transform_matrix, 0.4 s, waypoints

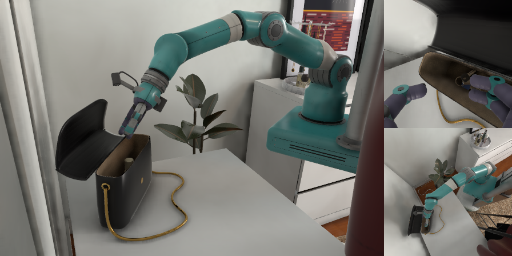R 366 609 173, 6 67 -74, 70 -56 -45, 46, tips 0 -31 108, 10 30 109, -10 30 109. Camera -84 1029 449, 51 -77 -39, -83 -56 3
matrix: 0.713 0.698 0.057 0.366 0.491 -0.556 0.671 0.609 0.500 -0.451 -0.740 0.173; gripper: 0.046; thumb: 0.000 -0.031 0.108; index: 0.010 0.030 0.109; middle: -0.010 0.030 0.109

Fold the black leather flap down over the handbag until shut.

matrix: 0.390 0.884 0.258 0.387 0.624 -0.460 0.632 0.598 0.677 -0.086 -0.731 0.214; gripper: 0.047; index: 0.010 0.030 0.110
